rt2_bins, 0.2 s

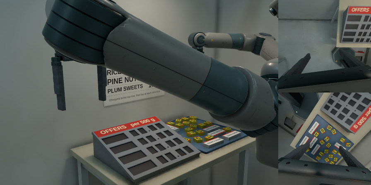R 555 -287 236, 0 1 -100, 94 34 0, 128. L 500 417 336, 0 0 -100, 0 -100 0, 128. Base. Camera -121 850 510, 67 -72 -20, -73 -68 -2

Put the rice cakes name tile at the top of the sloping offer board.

0 139 102 116 128 128 89 0 128 128 128 128 128 128 0 128 128 128
